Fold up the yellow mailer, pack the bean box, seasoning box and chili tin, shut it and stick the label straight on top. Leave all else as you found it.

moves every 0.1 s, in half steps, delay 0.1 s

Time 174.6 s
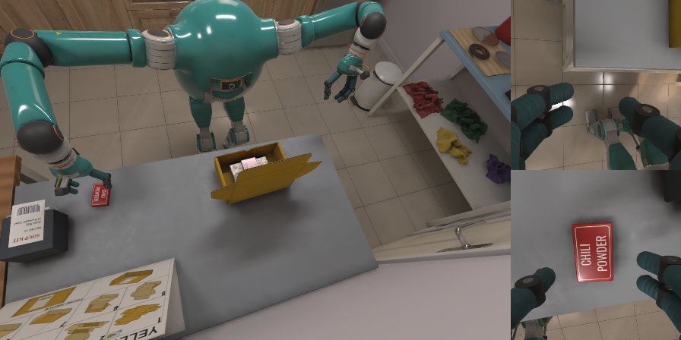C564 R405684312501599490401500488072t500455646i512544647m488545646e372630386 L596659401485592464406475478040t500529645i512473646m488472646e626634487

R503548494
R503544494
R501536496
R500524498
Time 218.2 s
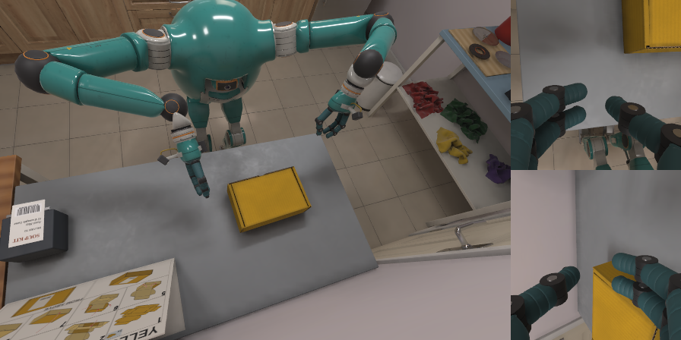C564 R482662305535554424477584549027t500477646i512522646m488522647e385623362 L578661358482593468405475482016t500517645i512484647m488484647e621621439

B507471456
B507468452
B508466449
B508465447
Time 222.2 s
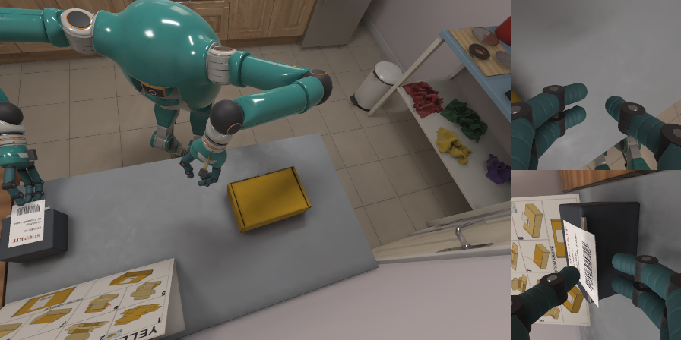C564 R368680298526541412489591539027t500477646i512522646m488522647e306637406 L482660315470593479407475526016t500517645i512484647m488484647e560621370

R503500492
hold
hold
Rt500505500i500497500m500496500
Rt500506500i500496500m500495500
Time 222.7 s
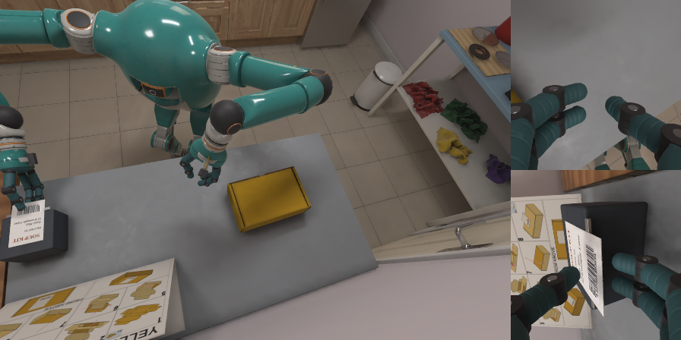C564 R368680297526541412489591539026t500478646i512522646m488521647e307637405 L482660316469593479407475526016t500517645i512484647m488484647e560621370

Rt500506500m500495500
Rt500506500i500496500m500495500
Rt500506500i500496500m500495500
Rt500506500i500496501m500495500
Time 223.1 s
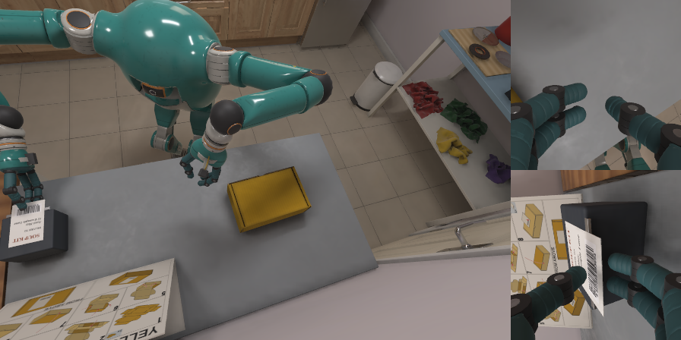C564 R368680297526541412489591539014t500485646i512518646m488516647e307637405 L482660316469593479407475526016t500517645i512484647m488484647e560621370

Rt500506500i500496501m500495500
Rt500506500i500495500m500495500
Rt500506500i500494500m500495500
Ri500494500m500495500
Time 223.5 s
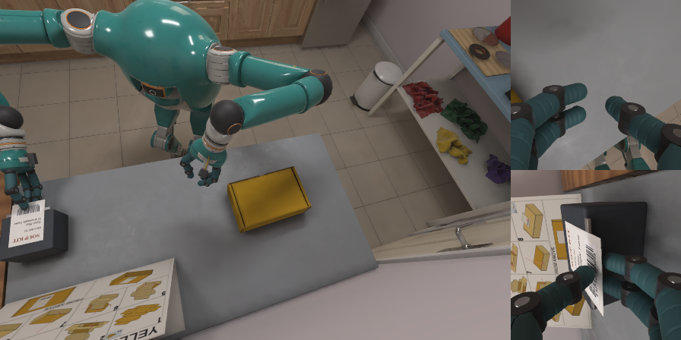C564 R368680297526541412489591539002t500492646i512513647m488510647e307637405 L482660316469593479407475526016t500517645i512484647m488484647e560621370

Rt500501500i500494500m500494500
Rt500500499i500494499
R500500498t500506497i500497498m500496498
Rt500512495i500496498m500495497
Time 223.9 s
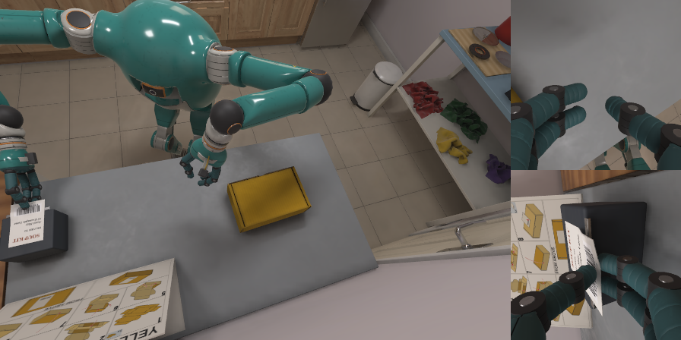C564 R368680297526541412488591539000t500491647i512507647m488507648e307637405 L482660316469593479407475526016t500517645i512484647m488484647e560621370

Rt500515493i500495497m500493496
Rt500513494i500494497
Ri500493497m500491496
hold
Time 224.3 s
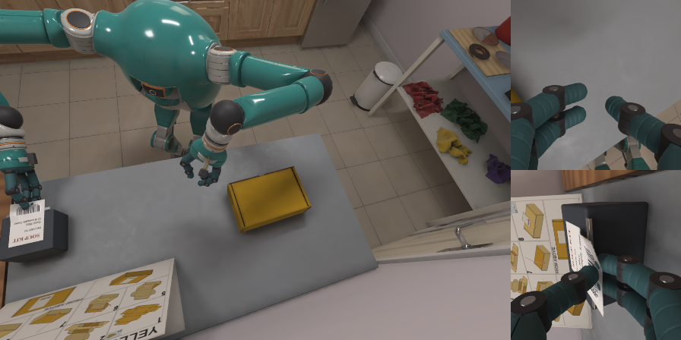C564 R368680297526540412488591539000t500495645i512508646m488508647e307637405 L482660316469593479407475526016t500517645i512484647m488484647e560621370

R500504500
hold
hold
hold
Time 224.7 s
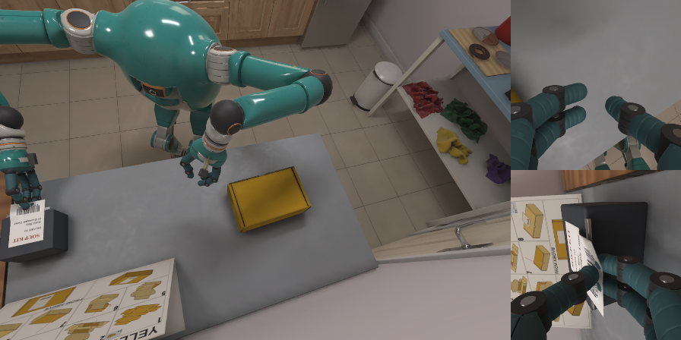C564 R368680297526540412488591539000t500495645i512508646m488508647e307637405 L482660316469593479407475526016t500517645i512484647m488484647e560621370

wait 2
R499500504
R499500508
R496498516
R495494521
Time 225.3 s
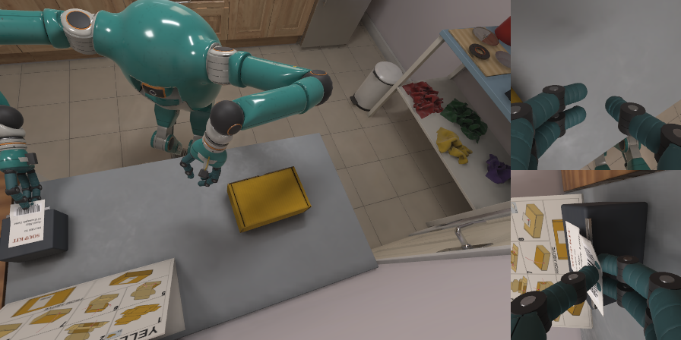C564 R368680298526541412489591539000t500495646i512508647m488508647e306637406 L482661315469593479407475526016t500517645i512484647m488484647e560621370

R494484525
R495468519
R496446516504500501500
R503428517506502501500
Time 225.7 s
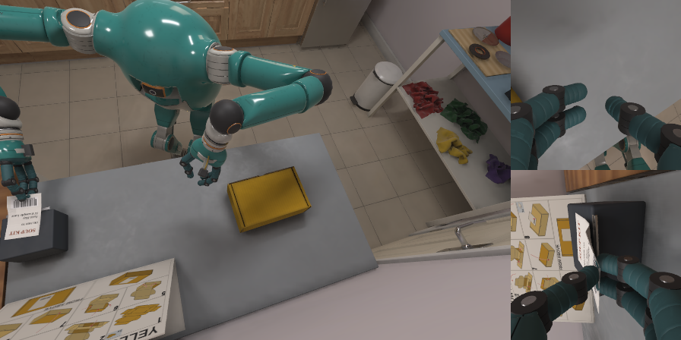C564 R366673303526542413489591540000t500495645i512508647m488507646e305633411 L482661315469593479407475526016t500517645i512484647m488484647e559621370

R526434514504508501500
R552454506504516501500
R579476498504524501500e538482415
R598492495504530501500e561480382
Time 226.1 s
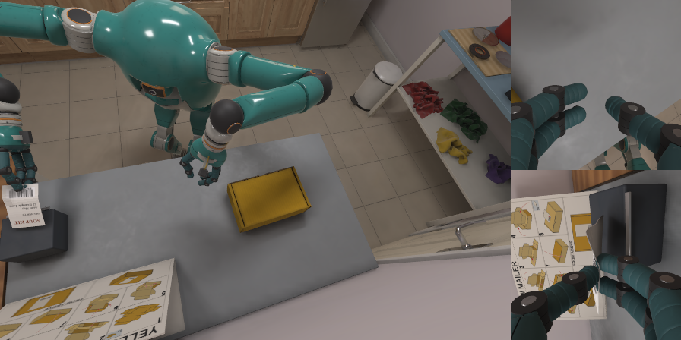C564 R377662305516545412493589544000t500495645i512508647m488507646e310628403 L482660316470593479407475526016t500517645i512484647m488484647e559621370

R604496494502532500500t500510495i500491496e583484367
R604496496502534500500e599484370
R600498497502532500500e618484381
R594498496502530502500e621482401
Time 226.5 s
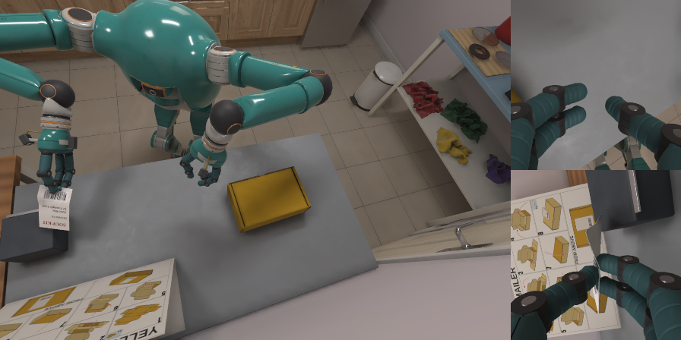C564 R402662304492547412505588546000t500495645i512508647m488507646e331624376 L482660315470593479407475526016t500517645i512484647m488484647e559621370

R569498497500522502500
R543500499500514500500
R518500501
hold
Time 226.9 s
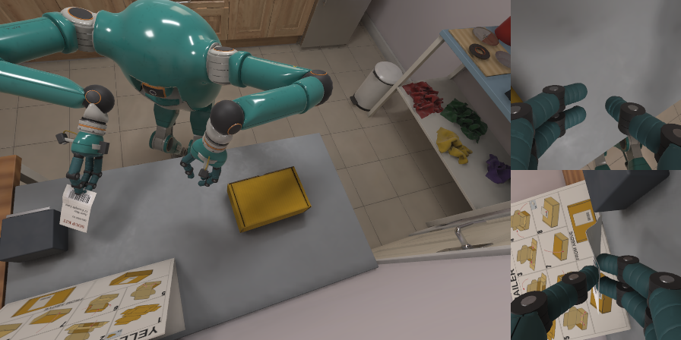C564 R410662304483547413509588546000t500495645i512508647m488507646e346623366 L482660316470593479407475526016t500517645i512484647m488484647e559621370

R500500500
hold
hold
B499503504
B498508512
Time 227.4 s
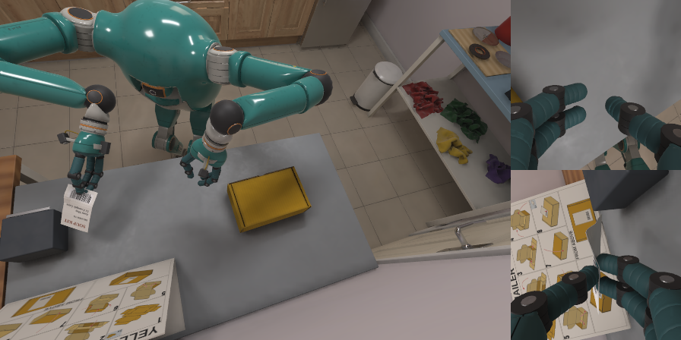C564 R412662304484547413509588546000t500495645i512508647m488507646e347623366 L484660316470593479406475525016t500517645i512484647m488484647e560621371

B497514520
B496519527
B495523534
B494527540
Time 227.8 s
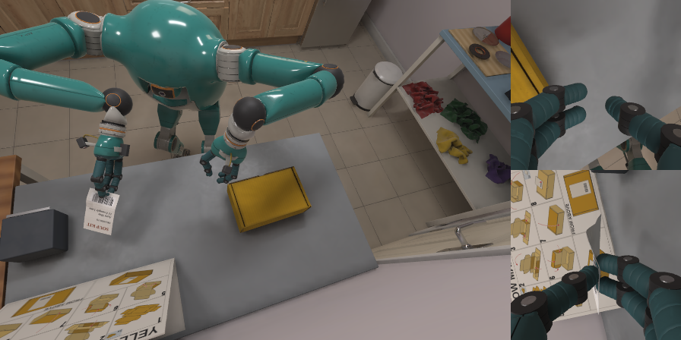C564 R434662302492547412504588547000t500495645i512508647m488507646e361623358 L505660320472593476404475516016t500517645i512484647m488484647e574621380

B493530545
B492532549
B492534552
B492535552
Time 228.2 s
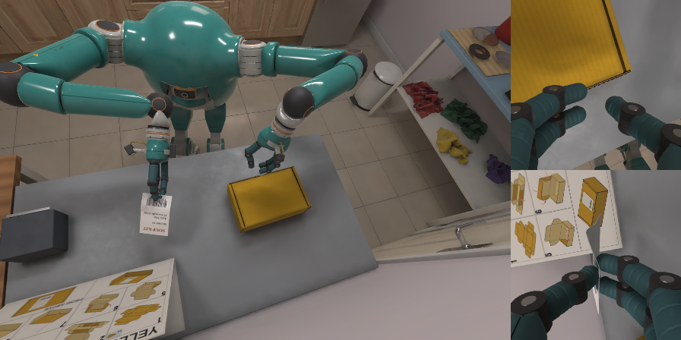C564 R466662303504547412498588547000t500495645i512508647m488507646e390623348 L534660331475593472403475504016t500517645i512484647m488484647e597621402

B491535552
R500500500 B491534551
B492532548
B493529543
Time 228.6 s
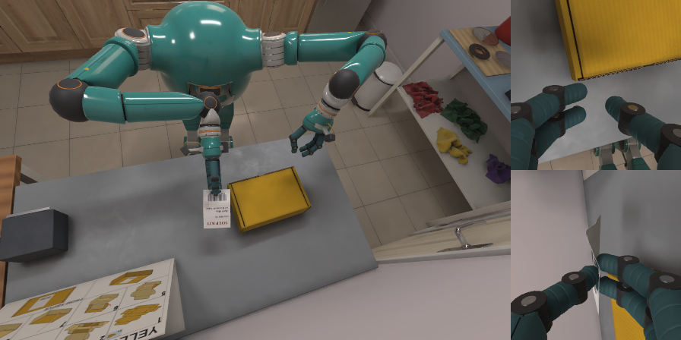C564 R508662310519547414490588546000t500495645i512508647m488507646e421623342 L570660350480593468404475487016t500517645i512484647m488484647e617621427

B494525538
B496521533
B497517526
B497512518
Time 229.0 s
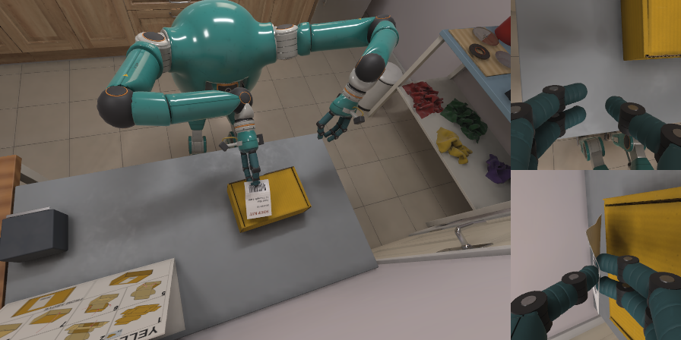C564 R530662317527547416486588545000t500495645i512508647m488507646e442623341 L588661362483593467406475478016t500517645i512484647m488484647e628621446

B498507510
hold
hold
hold
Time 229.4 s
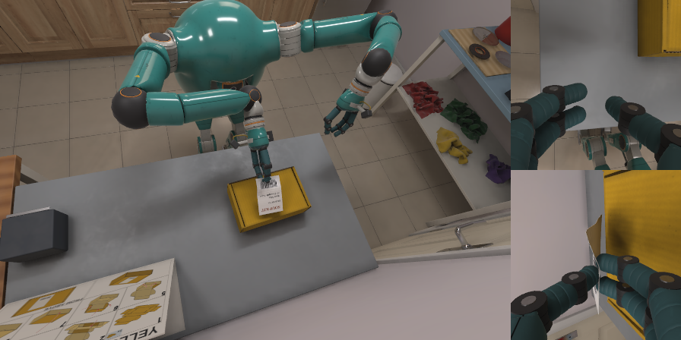C564 R532662318528547416485588545000t500495645i512508647m488507646e446623341 L589660364484593467406475477016t500517645i512484647m488484647e630621449

hold
hold
R498502500500496500500 L488502484
R496506499498492500500 L475504464502500500500
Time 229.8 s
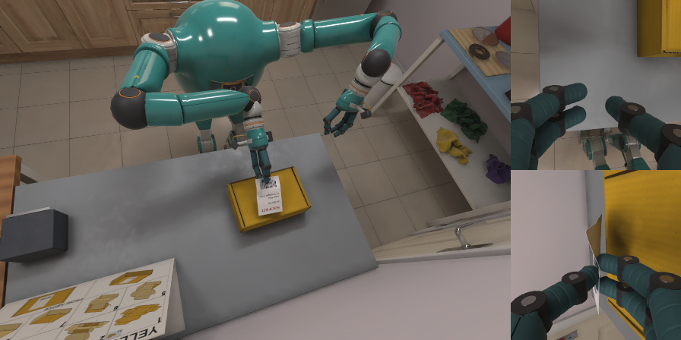C564 R532662318529547417485588544000t500495645i512508647m488507646e445623341 L588661362484593466406475477016t500517645i512484647m488484647e629621447

R494508497498490498500 L457506437506500501500
R494510497498490498500 L444506414506498499500
R496520499 L438508405506498499500
R497528504 L436510405506500501500e446480392
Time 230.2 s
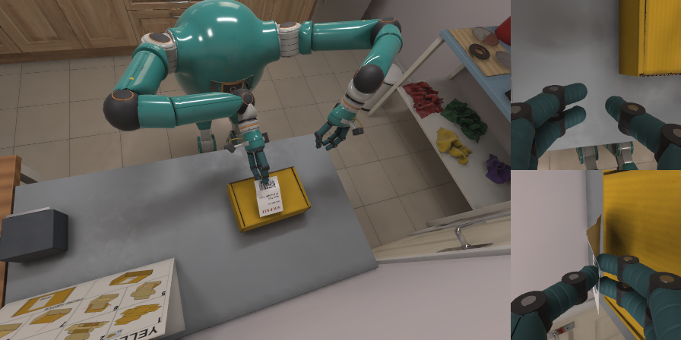C564 R531665318535545418483589542000t500495645i512508647m488507646e441626340 L578662345484594471406477475016t500517645i512484647m488484647e623616426

R498530510 L438510405506500501500e437484397
R496526512 L438508405506498499500e429490400
R496522510 L436508405506498499500
R499518508 L436508407506498499500
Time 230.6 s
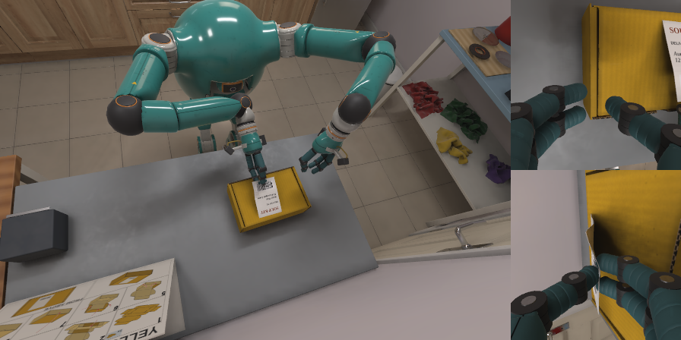C564 R530670320535545418483589542000t500495645i512508647m488507646e442628339 L564664324484596477406478473016t500517645i512484647m488484647e607614403

R499516506 L437512409504498501500
R499508504 L438512416504500501500
R500504502 L437516434
L434520455
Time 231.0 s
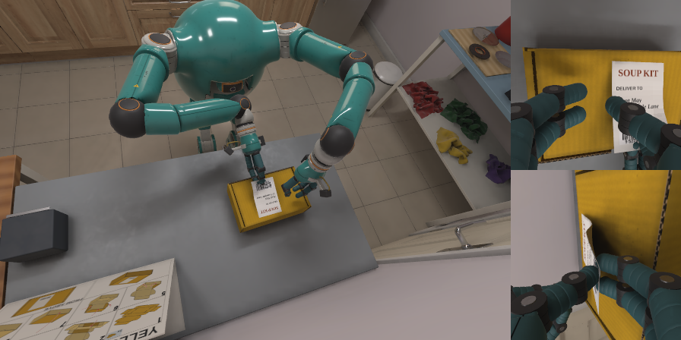C564 R530673321535545418483589542000t500495645i512508647m488507646e443630339 L548668305484597481406479472016t500517645i512484647m488484647e587619386

R500500500 L436524470
L439524476
Rt500509496i500490495m500493497 L450526480500500500500
L464528486
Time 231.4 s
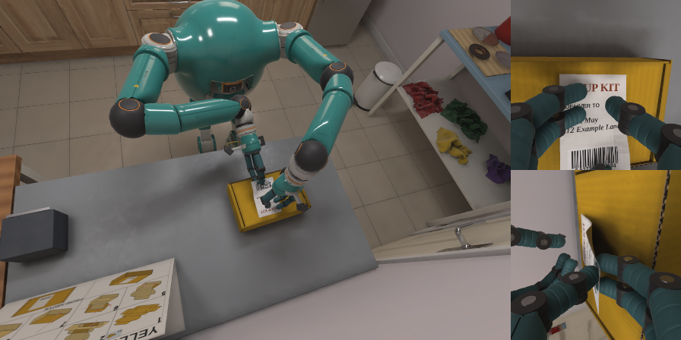C564 R530673321535545418483589542000t500495645i512508646m488507646e443630339 L537672300484597481406479472016t500517645i512484647m488484647e575623379

L481530493
L494528497
L500522500
L500516502
